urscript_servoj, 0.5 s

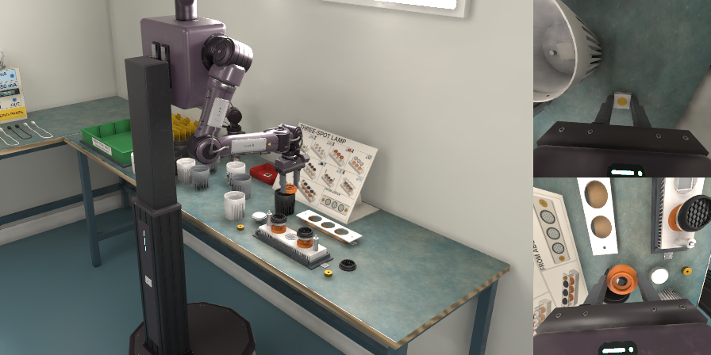R joints -25 -4 9 114 -27 -89 -73, 316 -235 130, 0 0 -100, -100 -1 0, 53. L joints 27 20 -3 36 -38 -58 -55, 518 370 16, 0 0 -100, 99 15 0, 31. Torso joints 944. Base. Camera -1015 -1678 1018, 59 70 -40, 76 -64 0
servoj([-0.4381, -0.0709, 0.1650, 1.9983, -0.4789, -1.5493, -1.2767]) # right
rq_move(132) # right
servoj([0.4792, 0.3407, -0.0498, 0.6224, -0.6555, -1.0119, -0.9533]) # left
rq_move(183) # left
set_torso([0.944])
set_base([0.000, 0.000, 0.0000])

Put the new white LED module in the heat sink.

rq_move(152) # right
servoj([0.4482, 0.3477, -0.0149, 0.7095, -0.7183, -1.0662, -0.9037]) # left
rq_move(207) # left
